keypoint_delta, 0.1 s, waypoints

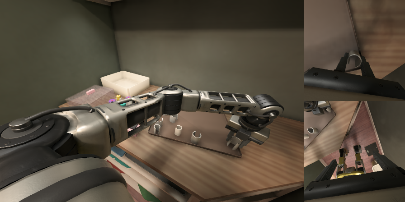R 283 161 23, 0 100 0, 72 0 -70, 110. L 363 394 269, 10 99 10, 69 0 -72, 36. Base. Head 44 34. Camera 431, 0 56 83, 100 0 0

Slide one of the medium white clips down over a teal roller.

R500500500 L490480500497500504503500496 B500500500 E498501
